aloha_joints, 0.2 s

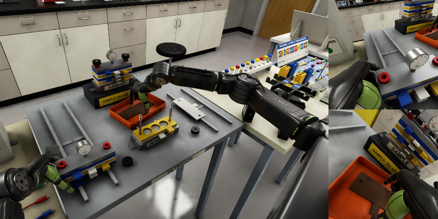R joints 92 20 -87 59 65 -66 43, 689 -116 23, 0 0 -100, 100 2 0, 58, tips 14 -2 124, 15 95 126, 6 45 63, -10 43 56, -22 42 51. L joints 69 58 -58 84 95 -58 20, 576 267 22, -8 -50 -86, -99 15 0, 70, tips 15 12 123, 15 -104 124, 7 -43 74, -10 -40 66, -22 -39 59. Torso joints 248. Camera 127 369 564, 52 -61 -59, -72 -69 7
[1.196, 1.015, -1.017, 1.472, 1.656, -1.021, 0.351, 0.73, 0.015, 0.012, 0.123, 0.015, -0.104, 0.124, 0.007, -0.043, 0.074, -0.010, -0.040, 0.066, -0.022, -0.039, 0.059, 1.605, 0.341, -1.514, 1.036, 1.137, -1.147, 0.755, 0.60, 0.014, -0.002, 0.124, 0.015, 0.095, 0.126, 0.006, 0.045, 0.063, -0.010, 0.043, 0.056, -0.022, 0.042, 0.051, 0.248]

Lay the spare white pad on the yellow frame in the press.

[1.196, 1.016, -1.017, 1.473, 1.656, -1.021, 0.352, 0.73, 0.015, 0.013, 0.123, 0.015, -0.104, 0.124, 0.007, -0.043, 0.075, -0.010, -0.040, 0.066, -0.021, -0.039, 0.059, 1.644, 0.354, -1.490, 1.048, 1.159, -1.188, 0.715, 0.61, 0.014, -0.003, 0.124, 0.015, 0.096, 0.126, 0.006, 0.044, 0.068, -0.010, 0.042, 0.058, -0.022, 0.041, 0.055, 0.248]
